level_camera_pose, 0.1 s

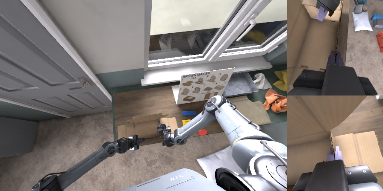R 146 931 97, -7 84 53, 99 0 14, 6. L -10 903 -17, 61 78 17, 14 10 -99, 7. Base. Head -17 69. Camera 963, 0 93 36, 100 0 0
R536733274493584553599500514006 L497726246561578517514510401007 B500500500 E500500

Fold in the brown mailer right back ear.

R536734274493585553599500514000 L494719244560577520514514402030
